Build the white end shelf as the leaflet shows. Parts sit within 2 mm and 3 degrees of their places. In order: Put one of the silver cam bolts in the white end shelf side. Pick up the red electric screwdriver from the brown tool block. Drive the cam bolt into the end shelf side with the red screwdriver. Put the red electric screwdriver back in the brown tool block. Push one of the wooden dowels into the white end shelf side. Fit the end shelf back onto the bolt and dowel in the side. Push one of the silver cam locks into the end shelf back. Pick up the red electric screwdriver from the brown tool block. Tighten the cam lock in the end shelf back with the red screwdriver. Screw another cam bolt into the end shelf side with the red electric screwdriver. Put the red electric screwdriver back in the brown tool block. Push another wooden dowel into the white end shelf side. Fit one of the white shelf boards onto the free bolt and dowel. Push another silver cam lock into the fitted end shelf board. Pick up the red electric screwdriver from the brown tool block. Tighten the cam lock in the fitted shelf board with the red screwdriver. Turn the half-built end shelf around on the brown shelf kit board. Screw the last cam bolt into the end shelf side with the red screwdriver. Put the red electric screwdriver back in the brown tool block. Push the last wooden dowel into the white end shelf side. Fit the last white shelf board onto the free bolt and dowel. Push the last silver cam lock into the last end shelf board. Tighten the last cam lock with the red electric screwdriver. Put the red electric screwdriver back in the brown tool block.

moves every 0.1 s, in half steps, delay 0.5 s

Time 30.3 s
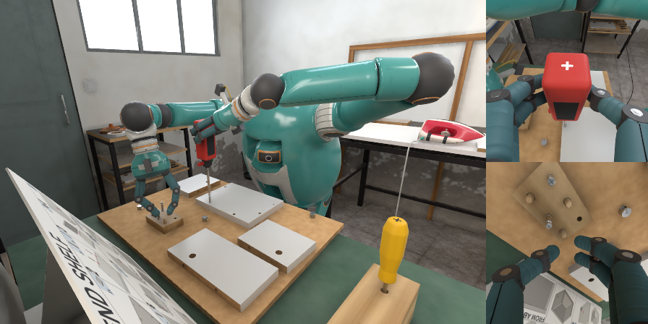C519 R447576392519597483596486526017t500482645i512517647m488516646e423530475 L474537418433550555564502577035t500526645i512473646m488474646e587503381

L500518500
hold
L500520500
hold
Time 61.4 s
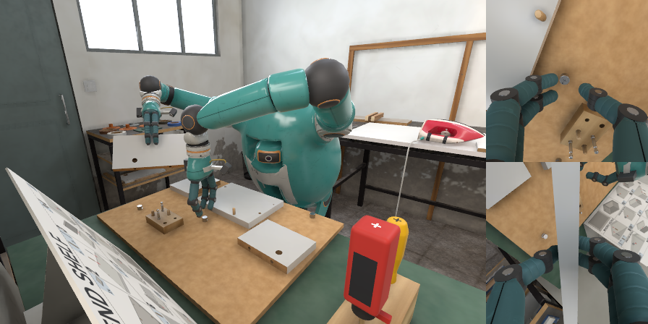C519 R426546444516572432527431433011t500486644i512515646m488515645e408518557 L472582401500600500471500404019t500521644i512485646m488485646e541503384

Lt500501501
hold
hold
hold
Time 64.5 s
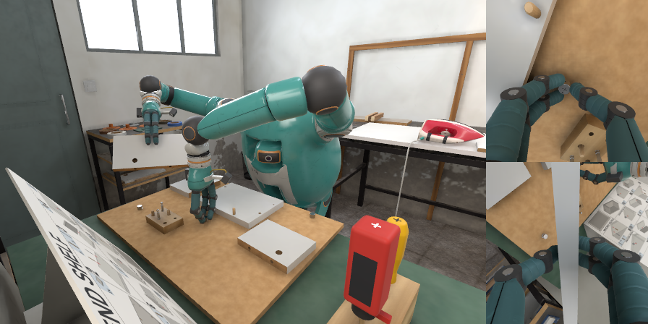C519 R426546444516572432527431433011t500486644i512515646m488515645e408518557 L472589401500600500470500405005t500512646i512491647m488490648e540507383

Rt500525486i500477488
hold
R504498498504506498500 L500496500
R512498491510514495500 L500488500
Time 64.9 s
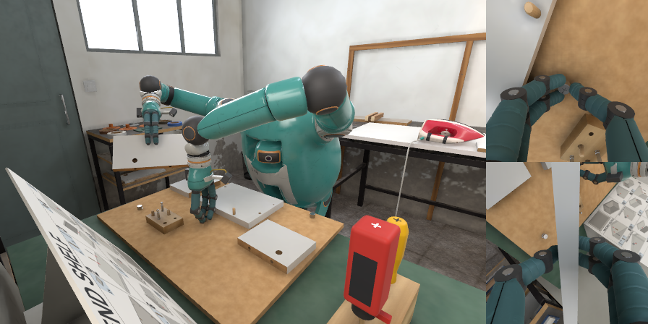C519 R426546444516572432527431433011t500486644i512515646m488515645e408518557 L472589401500600500470500405004t500511646i512490646m488490647e540507383

R531498480518522495500e485494443 L500478498
R554498469524530493500e481492405 L502470494
R574496458528536493500e481492373 L503464474
R582496452530540492500e494480352 L505462446
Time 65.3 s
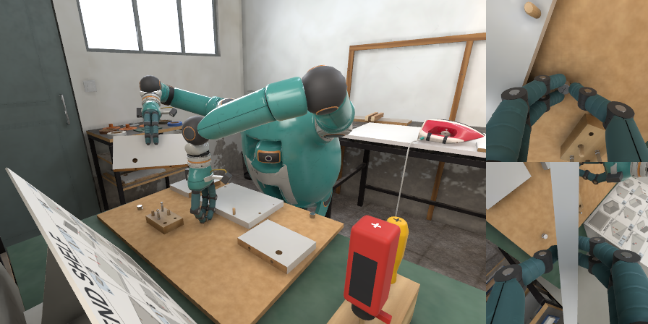C519 R426546444515572433525431432011t500486644i512515645m488514645e407518556 L472588401500600500470500405004t500511646i512491647m488490647e540507383

R585498449530542492500 L506468424
R589500449530540490500 L507474409
R589504449530538490500 L507482405
R587506447530538490500 L507486405
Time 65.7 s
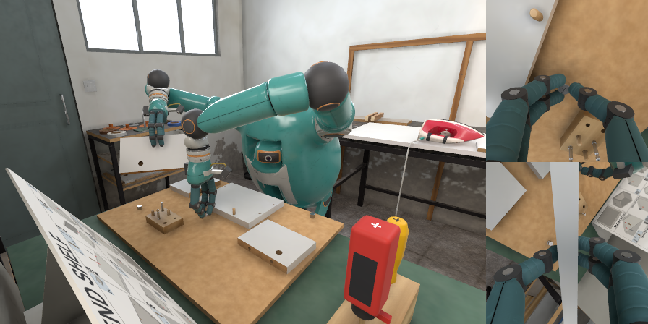C519 R436546438506582443506443418011t500486644i512515645m488514645e403517538 L472582399500600500470500405004t500511646i512491647m488490647e542504384

R587510449530540490500 L506490418
R587514449530540490500e578478388 L505494438
R582520452528538491500 L502496464
R572526456528538493500 L501500486
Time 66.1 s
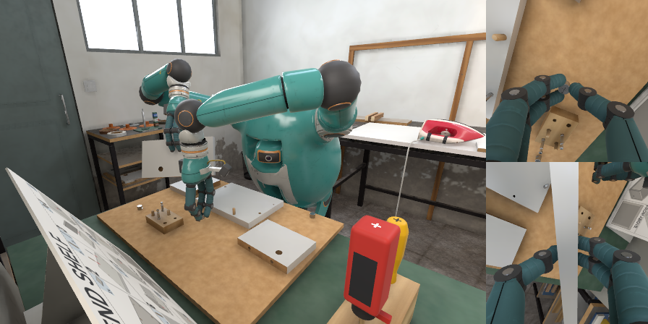C519 R457547426497594465474466410011t500486644i512515645m488514645e409511505 L474576378501600500470500405004t500511646i512491647m488490647e546505381

R556532467524534493500 L500500498
R533532480518524493500
R514524491510514495500
R504512498504506498500
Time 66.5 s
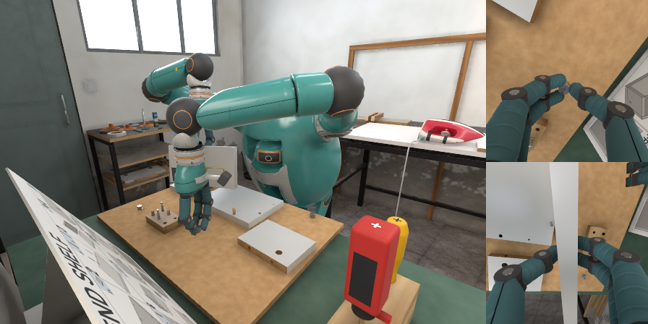C519 R473550417497599485450485415011t500486644i512515645m488514645e425507480 L475575367501600500470500405004t500511646i512491647m488490647e547507380

hold
hold
hold
R502500500498498502500
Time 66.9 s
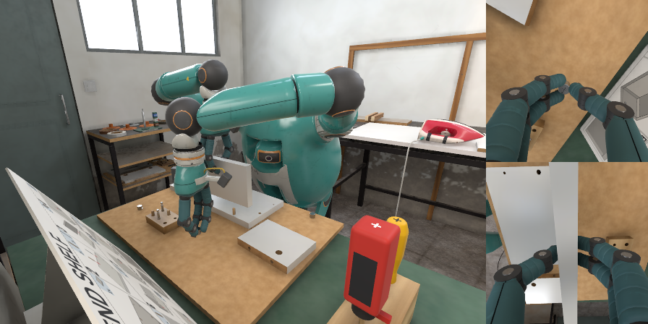C519 R481557412500600500434500425011t500486644i512515645m488514645e434510469 L475575367501600500470500405004t500511646i512491647m488490647e547508380

R502504500498498504500
R502502500498498504500
R502500500i500477489m500478489
R500504500
R500510500
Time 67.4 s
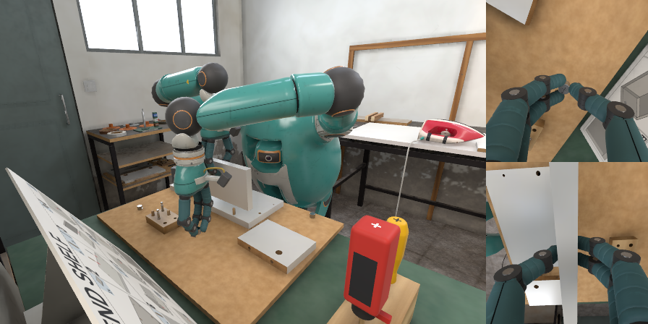C519 R481558412500600500434499425011t500486644i512515645m488514645e435510469 L475575367501600500470500405004t500511646i512491647m488490647e547507380

R500512500
R500512500
R500512500
R500512500
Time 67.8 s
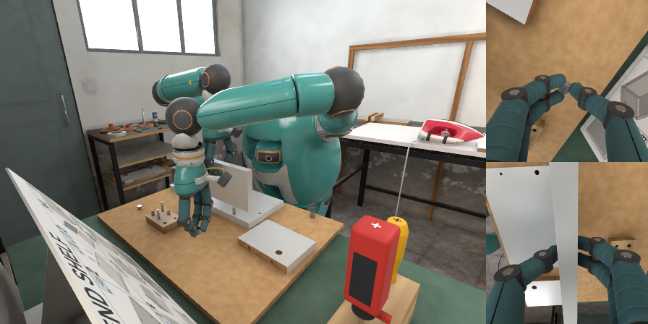C519 R482558412498600499435498424011t500486644i512515645m488514645e435510469 L475575367501600500470500405004t500511646i512491647m488490647e547507380

hold
hold
hold
hold
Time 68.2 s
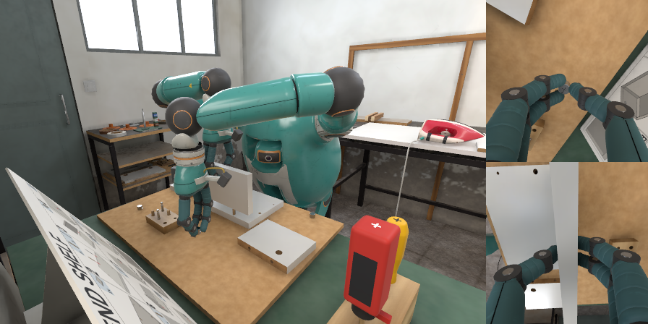C519 R482561412498600499435498424011t500486644i512515645m488514645e434512469 L475575367501600500470500405004t500511646i512491647m488490647e547508380

R500508500
R500514500
R500518500
R500520500
R500524500
R500528500
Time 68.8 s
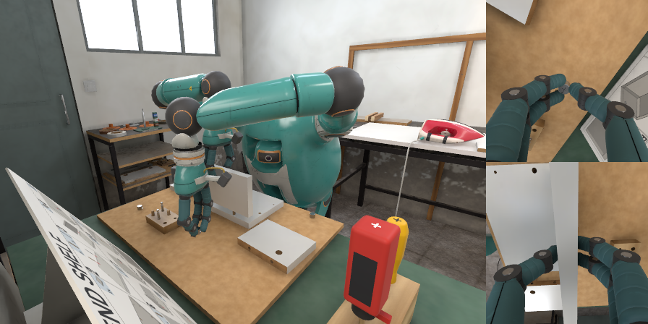C519 R482563412498600499435498424011t500486644i512515645m488514645e434512469 L475575367501600500470500405004t500511646i512491647m488490647e547507380

R500530500
R500534500t500527484i500479490m500480491
R500538500e500512496
R500538500
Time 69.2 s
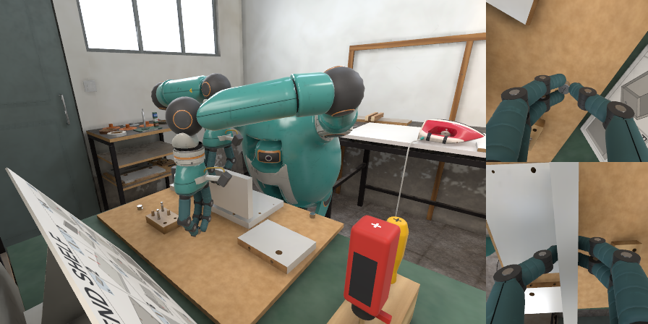C519 R482564412498600498435497424011t500486644i512515645m488514645e434513469 L475575367501600500470500405004t500511646i512491647m488490647e547507380

R500536500
hold
hold
hold
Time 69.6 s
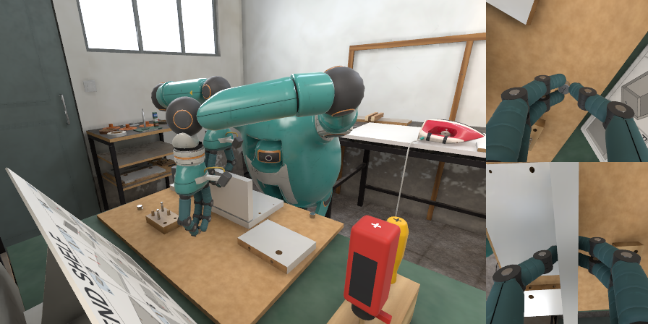C519 R482566412498600498434497425011t500487643i512515645m488515645e434514469 L475575367501600500470500405004t500511646i512491647m488490647e547508380

R500538500
R500544500
hold
Rt500525487
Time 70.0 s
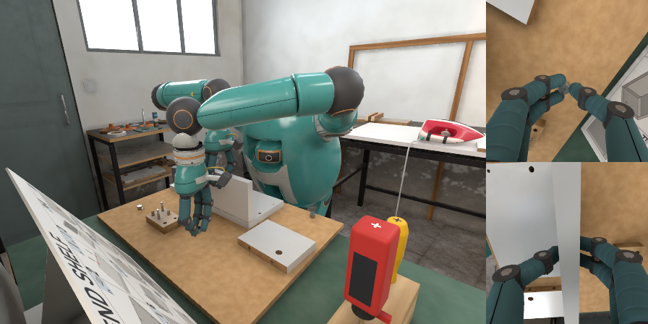C519 R482566412498600497434496425011t500487642i512516644m488515644e434514469 L475575367501600500470500405004t500511646i512491647m488490647e547508380

R498540498
hold
hold
R498530500
R500520500502500500500
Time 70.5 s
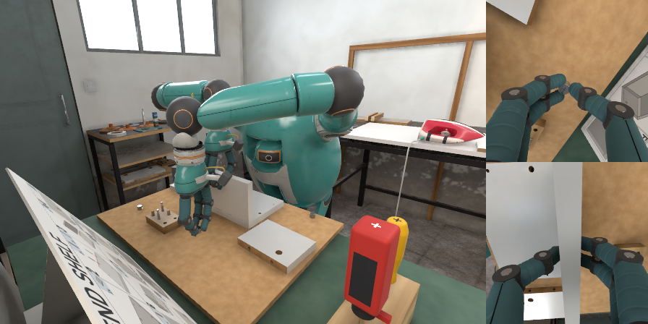C519 R482567412498600497434496425011t500488642i512516644m488516644e433514469 L475575367501600500470500405004t500511646i512491647m488490647e547508380

R500510500
R502500500
R500486498511500489500
R498470498521500481500
R498456498515500485500
